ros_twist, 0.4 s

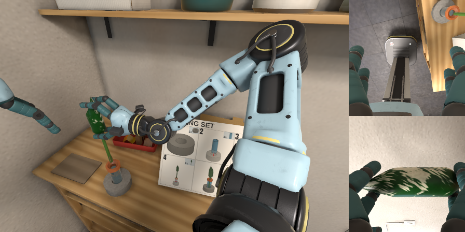R 526 -259 364, 96 29 -1, -1 0 -100, 96, tips 20 -42 131, 19 70 128, -19 70 129, -19 -46 131. L 470 -75 431, 0 0 -100, 0 -100 0, 112, tips 19 66 131, 19 -66 131, -19 -66 131, -19 66 131. Base. Head -55 35. Camera 104 -75 641, 47 -67 -58, -82 -57 0

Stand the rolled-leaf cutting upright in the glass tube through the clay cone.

right_twist: {linear: {x: 0.003, y: 0.004, z: -0.055}, angular: {x: -0.01, y: 0.07, z: 0.11}}
right_gripper: {position: 0.082}
right_thumb: {thumb_x: 0.000, thumb_y: 0.000, thumb_z: 0.000}
right_index: {index_x: 0.000, index_y: 0.000, index_z: 0.000}
right_middle: {middle_x: 0.000, middle_y: 0.000, middle_z: 0.000}
right_ring: {ring_x: 0.000, ring_y: 0.000, ring_z: 0.000}
left_twist: {linear: {x: 0.000, y: 0.000, z: 0.000}, angular: {x: 0.00, y: 0.00, z: 0.00}}
left_gripper: {position: 0.112}
left_thumb: {thumb_x: 0.000, thumb_y: 0.000, thumb_z: 0.000}
left_index: {index_x: 0.000, index_y: 0.000, index_z: 0.000}
left_middle: {middle_x: 0.000, middle_y: 0.000, middle_z: 0.000}
left_ring: {ring_x: 0.000, ring_y: 0.000, ring_z: 0.000}
cmd_vel: {linear: {x: 0.000, y: 0.000}, angular: {z: 0.000}}
head: {pan: 0.00, tilt: 0.00}
